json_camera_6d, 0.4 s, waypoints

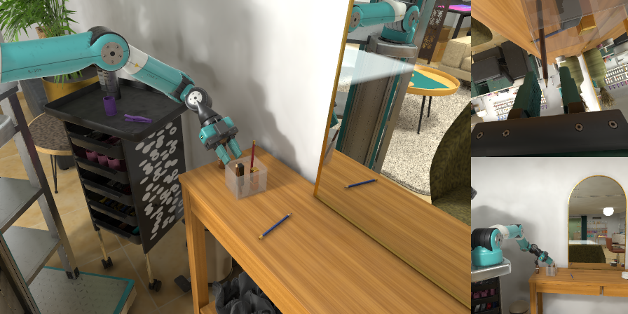R -11 -2 1015, 51 85 -16, 82 -42 39, 28. Camera 688, 0 -84 -55
{"arm": {"position": [-0.011, -0.002, 1.015], "rotation": [-0.262, 0.328, 0.908, 0.821, -0.418, 0.388], "gripper": 0.028}}

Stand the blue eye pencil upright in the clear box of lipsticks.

{"arm": {"position": [-0.011, -0.006, 0.965], "rotation": [-0.086, -0.039, 0.996, 0.883, -0.466, 0.059], "gripper": 0.028}}
